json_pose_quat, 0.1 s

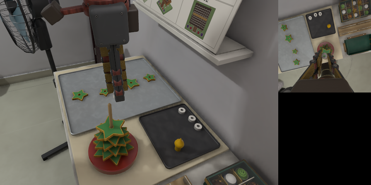R 612 -110 242, 7 -1 -100, -20 -98 -1, 20. Camera 518 -402 497, 34 68 -65, 91 -41 4
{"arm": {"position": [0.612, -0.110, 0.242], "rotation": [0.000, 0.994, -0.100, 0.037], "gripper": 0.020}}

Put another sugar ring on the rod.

{"arm": {"position": [0.605, -0.112, 0.240], "rotation": [0.001, 0.994, -0.099, 0.034], "gripper": 0.018}}
